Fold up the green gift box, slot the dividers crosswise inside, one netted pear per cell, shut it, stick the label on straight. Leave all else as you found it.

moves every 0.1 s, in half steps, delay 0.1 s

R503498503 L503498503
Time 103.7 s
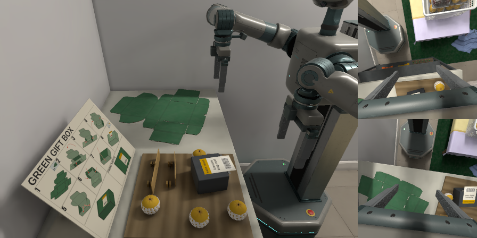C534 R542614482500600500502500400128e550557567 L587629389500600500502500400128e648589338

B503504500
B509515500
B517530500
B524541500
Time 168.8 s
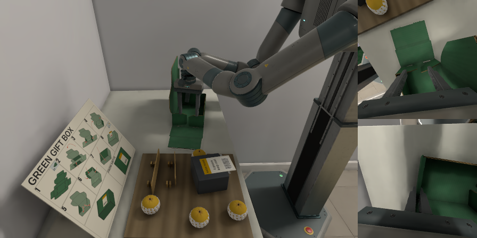C534 R508667540487599502486500401009e599619536 L509656487501600500403501526071e554585416

R496508496 L504500493
R496504496 L506464497503498503500
L513452515519488503500
R497504497 L523450540537474507460
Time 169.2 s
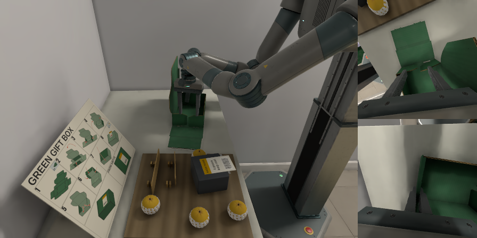C534 R508667540487599502486500401009e599619536 L509654487500600501403500525071e554585415

R504504498500502503500 L532466557553466508460
R509502502500504503500 L535480571563462509462
R512502505500508503500 L534486575565462509500
R516502509500510503500 L534488578567462507500
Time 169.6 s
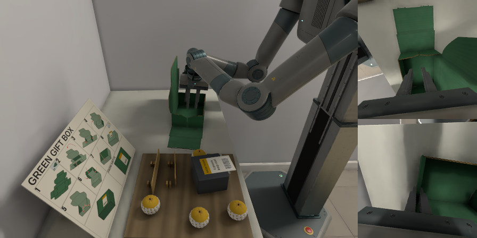C534 R508667541487599502485500401008e600620536 L514648497492595531400491503024e564595405

R518502513500512503500 L536488579567464507500
R519502515500512500500 L537488581565466506500
R520504516500512500500 L540490589565468506500
R520502516500512500500e512504490 L544492597561470505476
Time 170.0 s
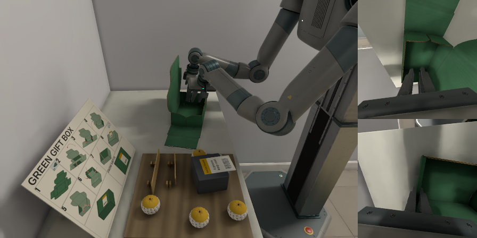C534 R510667543487599503479500402008e602620535 L520646511481578560402491481024e580608401

R520502516500512500500 L548496613558472505500
R518502513500512500500 L555496624555472502500
R515502514500510500500 L558500632552472502500
R512502511500508500500 L559500628550472499500
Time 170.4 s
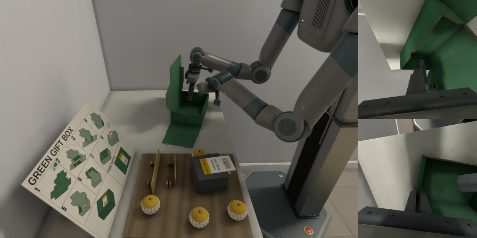C534 R513667545487599504472500404008e604621534 L528646529469556577407498464000e600619410

R510502507 L545500593537480501500
hold
hold
hold
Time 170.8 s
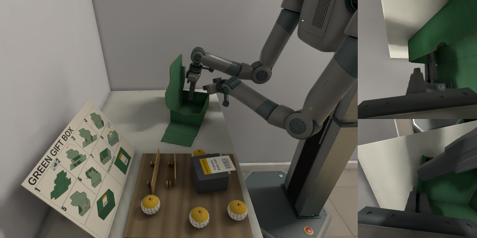C534 R514667546487599504470500404008e604621534 L533646541462543582410504456000e611622419

hold
hold
R501504499 L500514500
R501506499 L497528500
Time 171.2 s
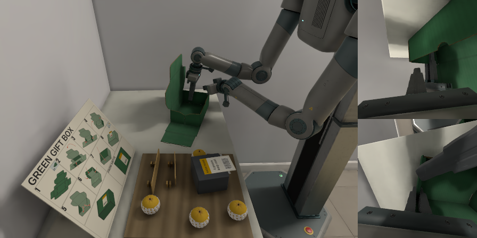C534 R514667546487599504470500404008e604621534 L533646541462543582410504456000e611622419

R501510499 L496536499
R501512499 L497536497
R501518499 L498534496
R501522499 L498538493
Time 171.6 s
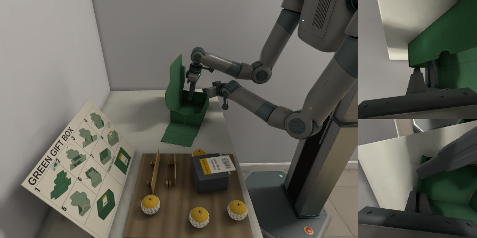C534 R514667546487599504470500404008e604621534 L532650541462541583410504457000e610622419

R501526499 L500544492
R503530500 L500550489
R503530500500500500500 L500550489
hold
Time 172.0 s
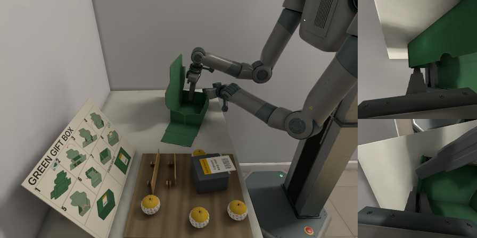C534 R514667546486599505470500404009e604621534 L532651541461537584410504457000e608621417

hold
hold
hold
hold
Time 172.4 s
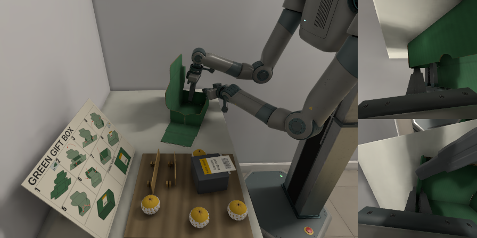C534 R514668546486599505470500404009e604621534 L532651541461537585410504457000e608622417

R503528500 L500554489
R503530500 L498560487
R503534500 L498564487
R501536499 L498566487
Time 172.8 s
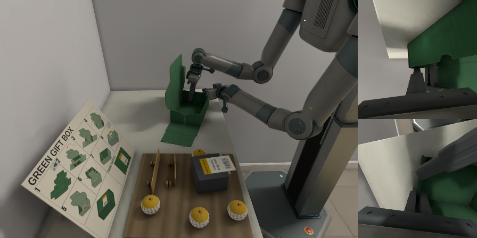C534 R514668546486599505470500405009e605621534 L532651541461536585410504457000e608621417

R501536499 L498568487
R501536499
R501534499
hold
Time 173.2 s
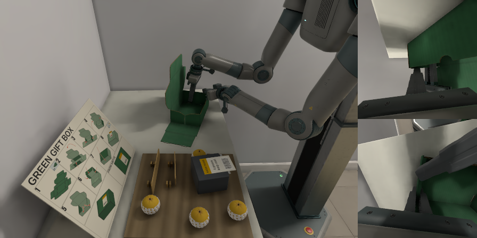C534 R514669546486599505470500404009e605621534 L532651541461535585410504457000e607621416

hold
hold
hold
hold
L498566487487500488500
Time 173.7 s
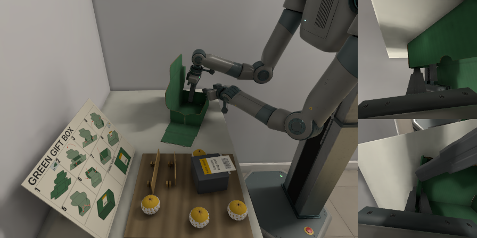C534 R514670546486599505470500405009e605621534 L532651541461535585410504457000e607621416

R501526499 L499566486492500488500
R501518499 L499568486497500486500
R501508499 L498570485499500486500
R504504498
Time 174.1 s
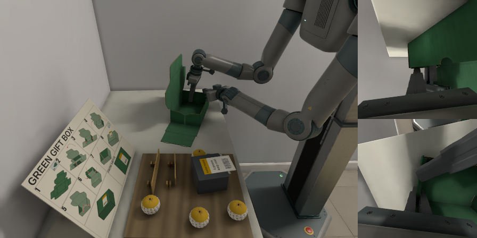C534 R514670546486599505470500405009e605621534 L532651541462531587410508458000e604620413

R504500498499500499504 L498570485
hold
R500498500499500499500
hold
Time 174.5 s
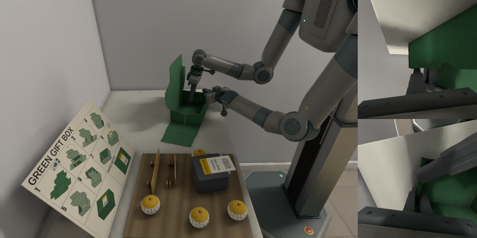C534 R515670545486599504470500405013e606622534 L532651541463527589410511459000e602619411

hold
R496504502500500497497
hold
R496504502500500500500
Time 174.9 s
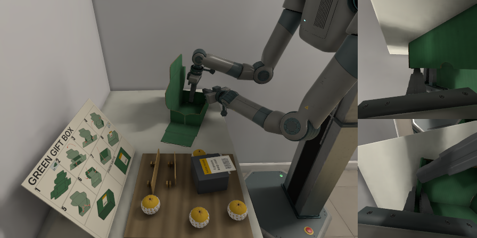C534 R515669545487599504470500405010e605621534 L532651541463527589410511459000e602619411

R496504502
hold
hold
hold
